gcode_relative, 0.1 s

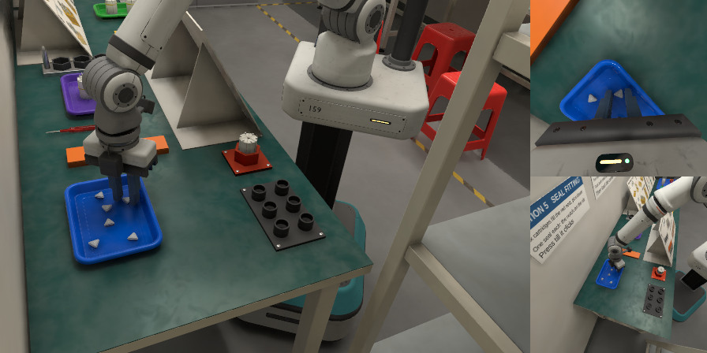R 554 -341 19, 0 -1 -100, 3 100 -1, 21. Camera 1114 -19 579, -77 -10 -62, -20 97 10

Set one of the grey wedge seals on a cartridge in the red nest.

G91 G1 X0.0 Y0.0 Z0.0 A0.0 B0.0 C0.0 S12.5
